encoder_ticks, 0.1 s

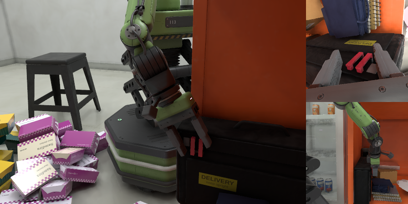R joints 34 98 0 49 -31 20 -155, 525 -160 226, 39 33 -86, -59 -63 -51, 58. Torso joints 11. Camera 965 -444 538, -86 35 -36, 39 92 -3
2430,3164,2047,2606,1690,2280,284,58,11

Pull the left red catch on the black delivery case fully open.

2428,3165,2046,2611,1691,2272,284,58,11
